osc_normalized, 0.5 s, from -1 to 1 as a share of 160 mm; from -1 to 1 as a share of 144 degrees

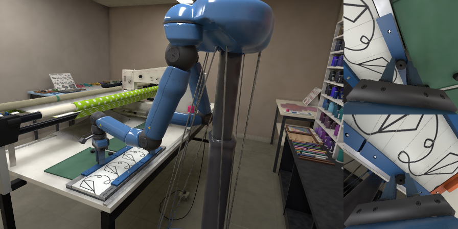R 255 -143 901, 0 0 -100, 60 -80 0, 26. L 485 35 903, 0 0 -100, 72 -70 0, 32. Base. Camera 11 974 1422, 12 -96 -25, -99 -13 5

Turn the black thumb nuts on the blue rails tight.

[0.000, 0.000, 0.000, 0.000, 0.000, 0.000, 0.63, 0.002, 0.000, -0.002, 0.000, -0.001, 0.426, 0.32, 0.000, 0.000, 0.000]
